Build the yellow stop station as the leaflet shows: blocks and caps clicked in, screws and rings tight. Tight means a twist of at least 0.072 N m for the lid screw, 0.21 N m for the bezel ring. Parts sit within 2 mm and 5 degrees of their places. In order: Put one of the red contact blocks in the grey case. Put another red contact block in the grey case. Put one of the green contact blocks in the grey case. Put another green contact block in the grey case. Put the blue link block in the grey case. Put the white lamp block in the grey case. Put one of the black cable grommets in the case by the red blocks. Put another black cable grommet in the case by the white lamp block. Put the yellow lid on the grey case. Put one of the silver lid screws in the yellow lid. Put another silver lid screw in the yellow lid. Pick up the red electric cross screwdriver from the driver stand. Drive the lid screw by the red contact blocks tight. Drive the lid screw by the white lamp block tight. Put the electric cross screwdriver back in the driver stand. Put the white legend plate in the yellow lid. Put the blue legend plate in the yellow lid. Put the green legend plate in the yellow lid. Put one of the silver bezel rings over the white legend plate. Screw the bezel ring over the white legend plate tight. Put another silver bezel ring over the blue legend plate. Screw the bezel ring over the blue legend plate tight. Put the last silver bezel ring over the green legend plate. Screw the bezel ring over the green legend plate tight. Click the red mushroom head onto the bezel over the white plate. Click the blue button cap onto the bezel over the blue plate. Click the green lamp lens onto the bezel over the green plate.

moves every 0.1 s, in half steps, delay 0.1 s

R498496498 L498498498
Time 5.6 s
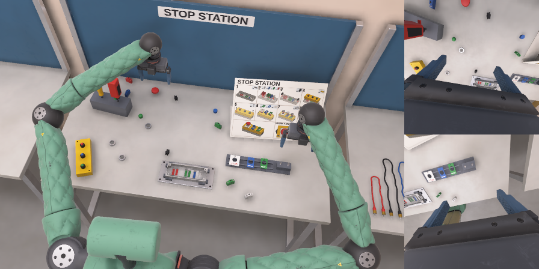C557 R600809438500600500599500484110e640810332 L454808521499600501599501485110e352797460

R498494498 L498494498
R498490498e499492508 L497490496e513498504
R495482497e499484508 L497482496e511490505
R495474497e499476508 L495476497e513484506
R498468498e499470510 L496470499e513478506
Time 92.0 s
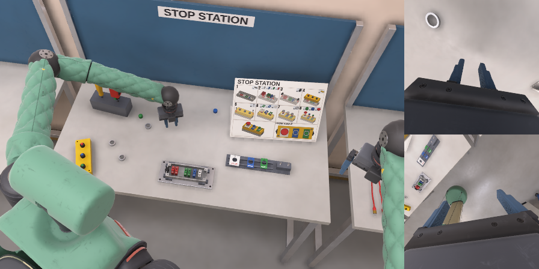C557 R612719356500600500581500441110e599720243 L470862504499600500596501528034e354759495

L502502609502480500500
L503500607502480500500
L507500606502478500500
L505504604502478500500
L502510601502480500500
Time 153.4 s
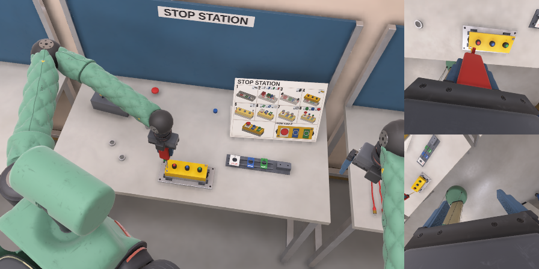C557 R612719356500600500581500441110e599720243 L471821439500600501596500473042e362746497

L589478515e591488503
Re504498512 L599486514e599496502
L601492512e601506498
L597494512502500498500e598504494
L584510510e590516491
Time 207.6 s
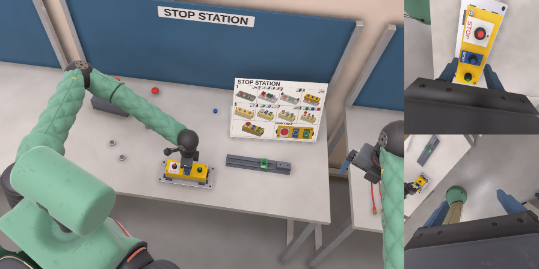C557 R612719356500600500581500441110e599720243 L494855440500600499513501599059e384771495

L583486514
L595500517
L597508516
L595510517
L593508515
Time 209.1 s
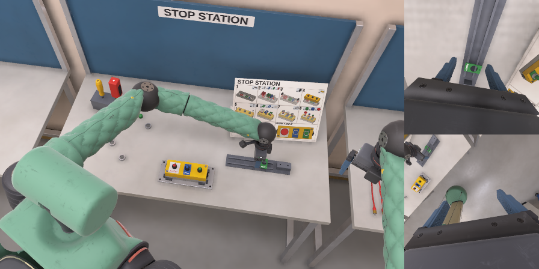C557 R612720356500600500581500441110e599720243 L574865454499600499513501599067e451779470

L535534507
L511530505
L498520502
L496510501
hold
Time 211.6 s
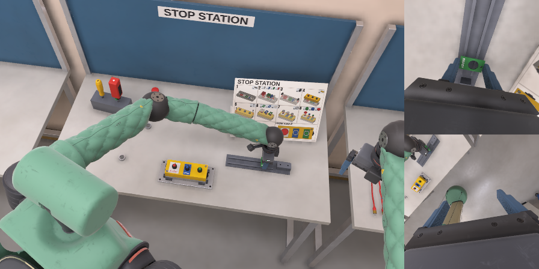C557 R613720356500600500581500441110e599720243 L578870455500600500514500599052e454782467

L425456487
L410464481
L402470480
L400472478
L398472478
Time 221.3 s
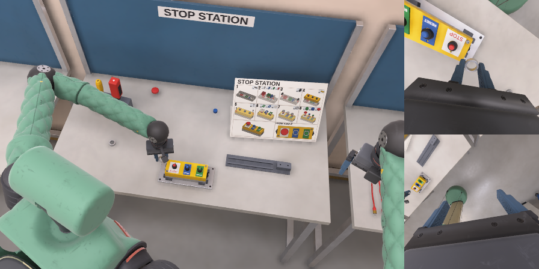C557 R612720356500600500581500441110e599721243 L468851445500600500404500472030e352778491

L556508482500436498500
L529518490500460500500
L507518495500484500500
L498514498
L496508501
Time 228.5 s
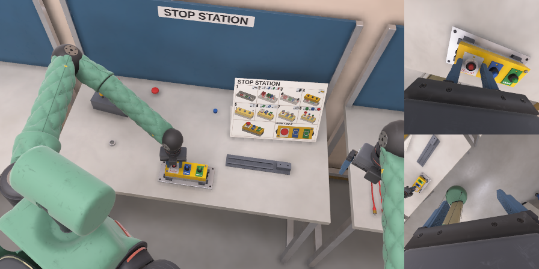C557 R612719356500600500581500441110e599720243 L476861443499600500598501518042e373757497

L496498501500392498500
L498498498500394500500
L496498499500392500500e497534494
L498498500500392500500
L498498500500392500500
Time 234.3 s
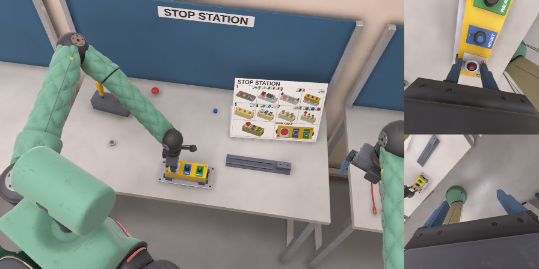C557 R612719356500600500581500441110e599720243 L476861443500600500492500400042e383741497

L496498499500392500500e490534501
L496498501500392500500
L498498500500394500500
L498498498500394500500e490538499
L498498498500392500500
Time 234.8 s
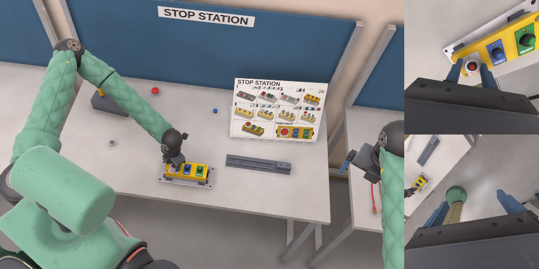C557 R612719356500600500581500441110e599720243 L476861443500600501580501440042e377750497

L498498500500392500500e488534500
L498498500500390498500
L496498499500390500500e490536497
L496498499500390500500
L498498500500392500500e493532497
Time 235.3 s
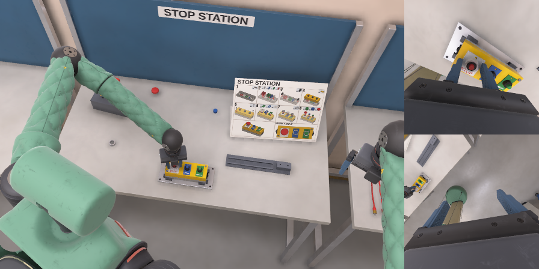C557 R612719356500600500581500441110e599720243 L476861443499600500593501537042e372759497

L498498498500392500500
L498498498500392500500
L498498498502394498500e493534495
L496498501502392500500
L496498499500392500500e493532495
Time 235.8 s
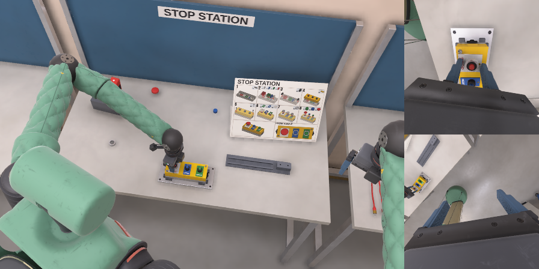C557 R612719356500600500581500441110e599720243 L476861443500600500515500599042e368768495

L496498499500394500500
L498498500500394500500e495530495
L498500500500390500500
L500498500500392500500
L498498498500392500500e497534492
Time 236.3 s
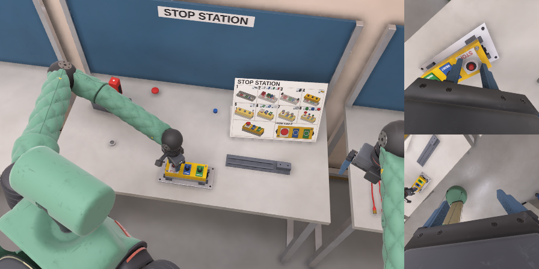C557 R612719356500600500581500441110e599720243 L476861443500600499423501564042e364777493

L498498498502394500500
L498498500502392500500e495532493
L496498499500392500500
L496498501500398500478
L496498501500436500500e501520494
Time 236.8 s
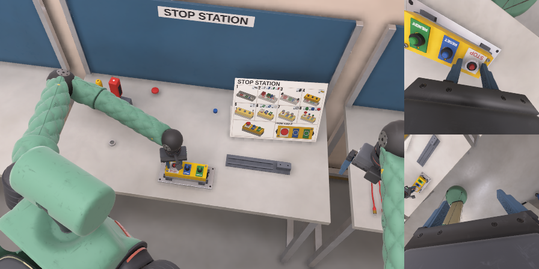C557 R612719356500600500581500441110e599721243 L476861443500600500405500469042e361786491

L498498500500476498500
hold
hold
hold
hold
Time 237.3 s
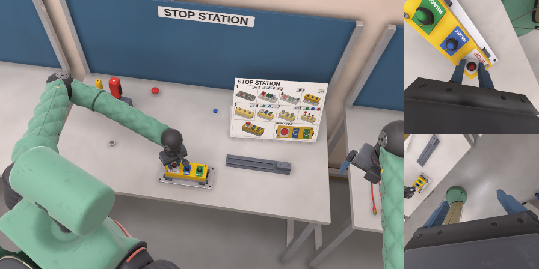C557 R612719356500600500581500441110e599720243 L476861443501600499413501452030e361786491

hold
L498498498502546500500
L498498498502592500500e520470511
L498498498500608500500
L498496500500608500500
L496496501500608500500e518468510
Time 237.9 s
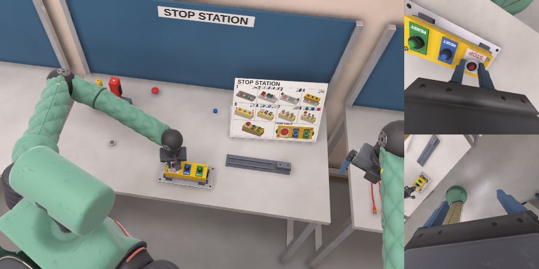C557 R612719356500600500581500441110e599721243 L476861443500600500401501514030e363780493

L496496501500608500500
L498498498500608500500
L498498498500610500500e520468509
L496498501500608500500
L496498501500610500500e521468507
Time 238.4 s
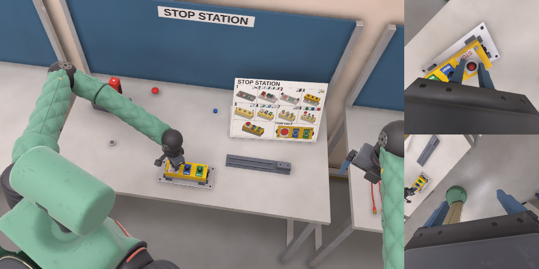C557 R612719356500600500581500441110e599720243 L476861443500600499460501592030e367771495

L496498499500610500500
L496498499500608500500e523472505
L496498499500606500500
L498496500500608500500e523470505
L498498500500608500500e525468504
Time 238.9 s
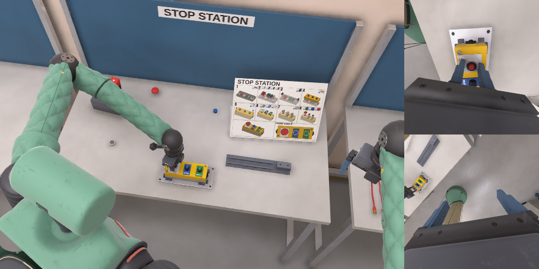C557 R612719356500600500581500441110e599720243 L476861443499600500558501581030e371762496

L498498500500608500500
L498498498500610500500e529470502
L498498498500606500500
L498498500500608500500e525470503
L496498501500608500500
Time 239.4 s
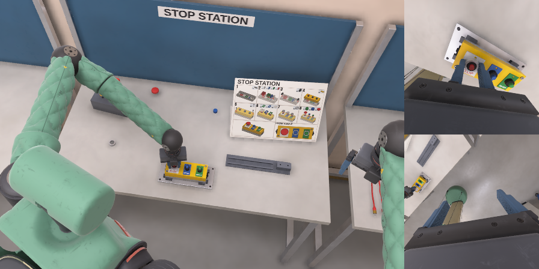C557 R612719356500600500581500441110e599720243 L476861443500600500600500492030e376753497

L496498501500608500500e530468500
L498498500500608500500
Re504496514 L498498498500606500500e530468500
L498496498500606500500
L498496498500608500500
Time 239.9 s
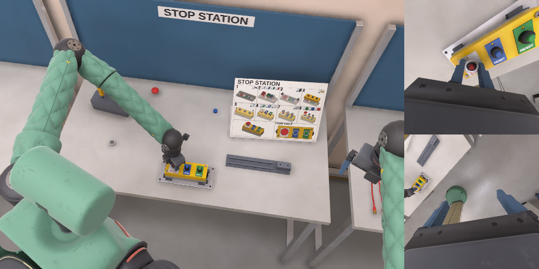C557 R612719356500600500581500441110e599720243 L476862443500600501546500411030e381744497

L498498500500602500515e528472498
L496496501500564500512
L496496501500522500500
hold
hold
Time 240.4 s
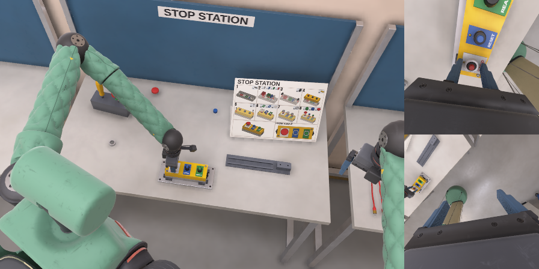C557 R612720356500600500581500441110e599720243 L476861443500600500488500401042e384739497

L498498498
hold
hold
hold
L496498501500456498500
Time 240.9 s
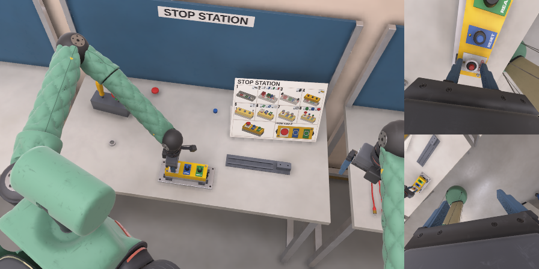C557 R612719356500600500581500441110e599720243 L476861443500600500488500401042e384740497

L496498501500410498500e486530502
L496498499500394500500
L496498499500392500500
L498498500500392500500e488532502
L498498500500392500500
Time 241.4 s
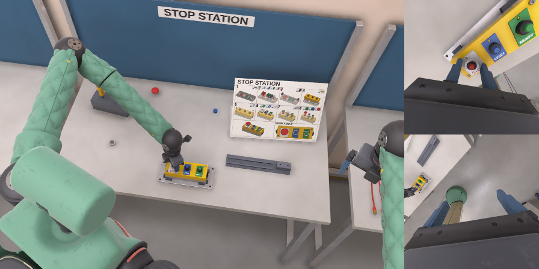C557 R612719356500600500581500441110e599721243 L476861443500600501566500425042e378748497

L498498498500392500500
L498498498500390500500e488536500
L498498498500392500500
L498498498500392500500
L496500499500394498500e488532498
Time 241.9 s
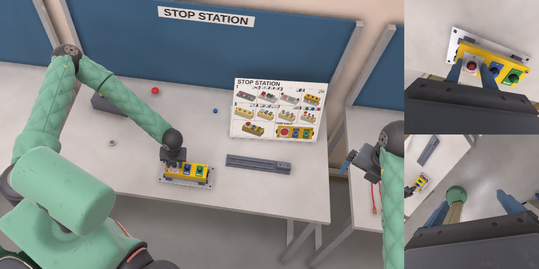C557 R612719356500600500581500441110e599721243 L476861443499600500598501518042e373757497

L496498501502392498500
L498498500500392500500
L498498498500392500500e495538495
L498496500500392500500
L498498500500392500500e491534495
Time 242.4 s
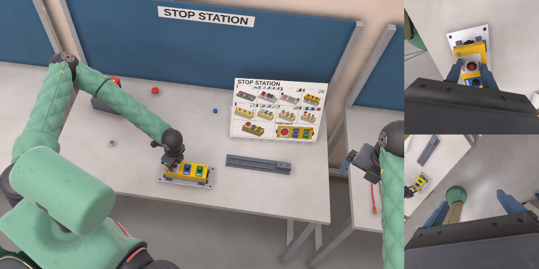C557 R612719356500600500581500441110e599720243 L476861443499600500536501593042e369766496

L498500500500390500500
L498498500502390500500e497532494
L496498499500394500500
L496498499500392500500e495534493
L498498498500392500500
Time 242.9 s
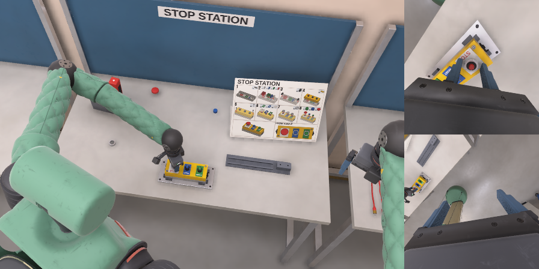C557 R612719356500600500581500441110e599720243 L476861443500600499439501579042e365775494

L498498500502390500500e497532492
L498498500502392500500
L498498500500392500500e493532493
L496498499500394498500
L498496498500398500478e497534490
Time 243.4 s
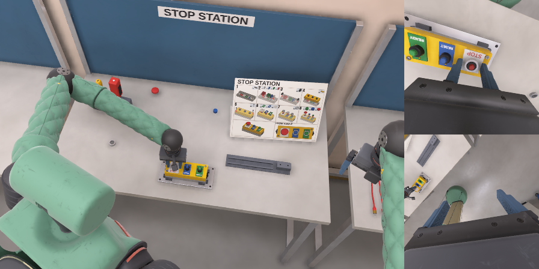C557 R612720356500600500581500441110e599721243 L476861443501600499401501488042e361784491

L498498498500436500500
hold
hold
L498498498500500500500
hold
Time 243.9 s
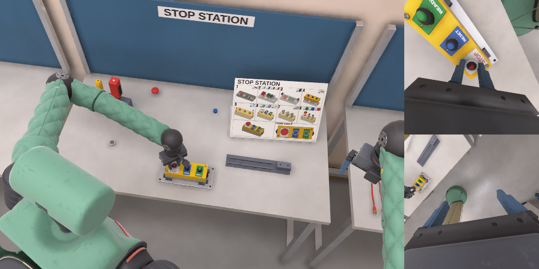C557 R612719356500600500581500441110e599720243 L476861443501600500413501451030e361786490

hold
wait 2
L498498500500546500500e513484506
L498498500500592500500
L498498500500608500500e520468511
L498498498500608500500
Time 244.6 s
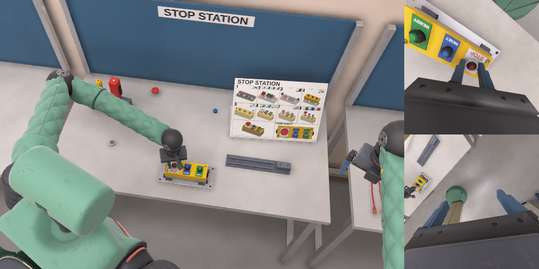C557 R612719356500600500581500441110e599720243 L476861443501600499400501503030e363781492

L498498498500608500500e520466511
L498498500500610500500
L498498500500608500500
L498500500502610498500e519470507
L498498500500608498500
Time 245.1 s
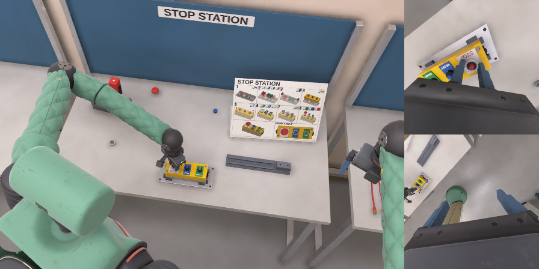C557 R612719356500600500581500441110e599720243 L476861443500600499451501587030e366772494

L498498500500608500500
L498498500500610500500e523468507
L498498500500606500500
L498498500500610500500e525470504
L498498498500608498500
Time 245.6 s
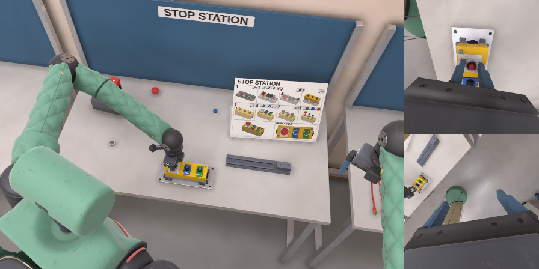C557 R612719356500600500581500441110e599720243 L476861443499600500550501587030e370763496

L498498498500608498500e521466505
L498498498500608500500
L498498500500610500500
L496498501500608500500e523468503
L496498501500608500500
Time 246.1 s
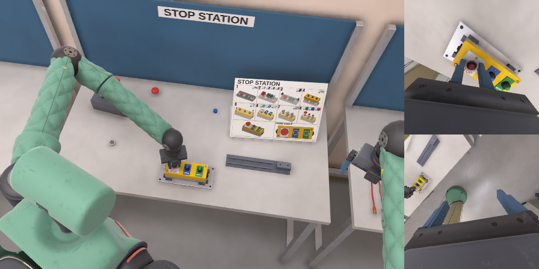C557 R612719356500600500581500441110e599721243 L476861443499600500600501504030e375755497

L496498501502612500500
L496498499500612500500e528472500
L498498498500610500500
Re504496512 L498498498500610500500e530466500
L498496500500612500500
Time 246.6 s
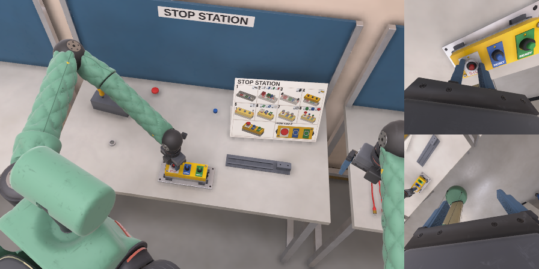C557 R612719356500600500581500441110e599720243 L476862443500600501555500417030e380746497

L498496500500612500500
L498496498500604500514e528470498
L496496499500566500512
L496496499502526500500
hold
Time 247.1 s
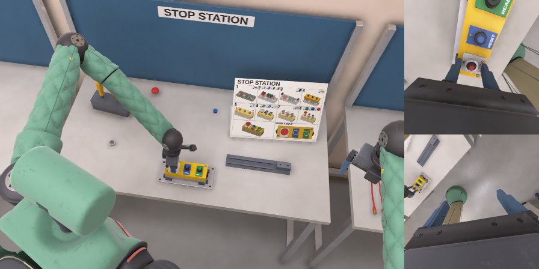C557 R612720356500600500581500441110e599720243 L476861443501600501488501401043e384739497

L496498501500500500500
hold
hold
L498498498
hold
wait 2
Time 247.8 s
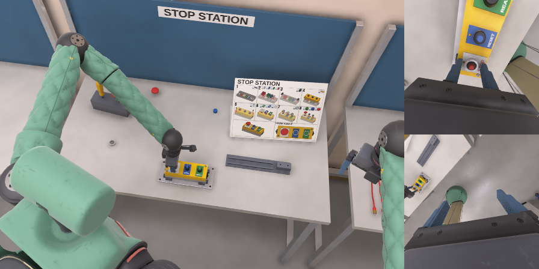C557 R612719356500600500581500441110e599720243 L476861443501600501488501401043e384739497

L498480500
L497462505500496500500
L485458524500478500500
L470468547500458500504e446486502
L456486571500436500500e425500501
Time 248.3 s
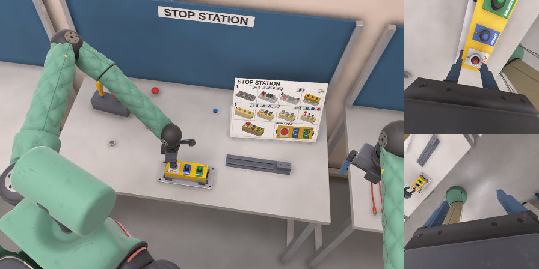C557 R612720356500600500581500441110e599720243 L473854448500600501504501400044e375735497

L448502586500422500500e405532500
L443514595500416500500e394558495
L443516595500416500500e410544491
L445520593500418500500e432528490
Re504496512 L449516592502418500500e442518488
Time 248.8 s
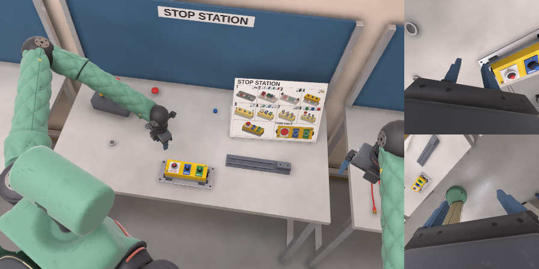C557 R612719356500600500581500441110e599720243 L459857473500600500573500432047e348744494

L445520595502416500500e446518488
L444522599500414500500e448518489
L446518599500414500500
L445528593500418500500
L454538575502432500500
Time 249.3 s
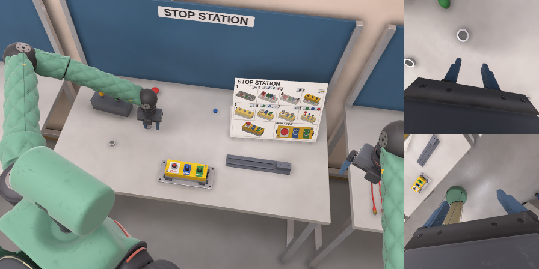C557 R612719356500600500581500441110e599721243 L444864499499600500600501505047e333749490

L468546557502446500500
L484540529502470500500
L493530509e523514507
L500514498e521502507
L497506496e519506505
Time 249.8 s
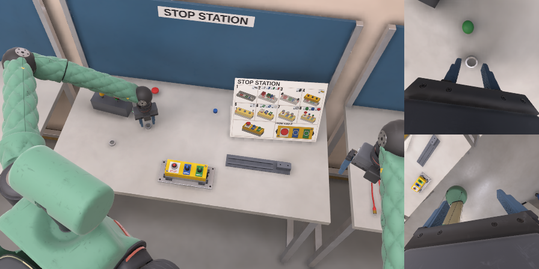C557 R612719356500600500581500441110e599721243 L440874507499600500595501531047e333752490

hold
hold
hold
hold
hold
Le502520500
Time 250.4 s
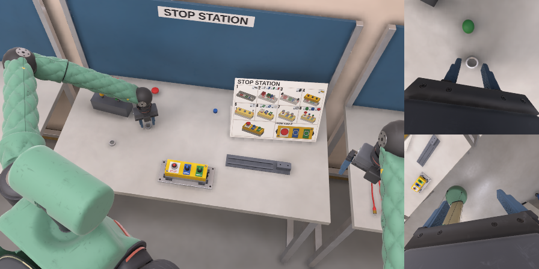C557 R612719356500600500581500441110e599720243 L440874507499600501595501530047e333753490

Le495532497
Le493538495
Le495540495
Le497542494
Le497538494
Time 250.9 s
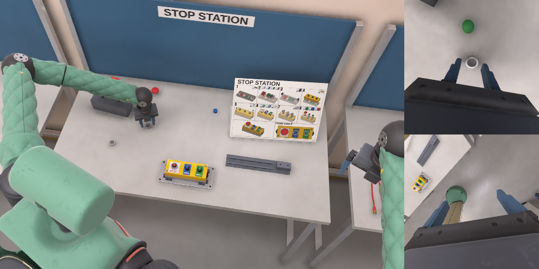C557 R612719356500600500581500441110e599721243 L440874507499600500595501530047e328762487

Le495540493
Le497540492
hold
hold
hold
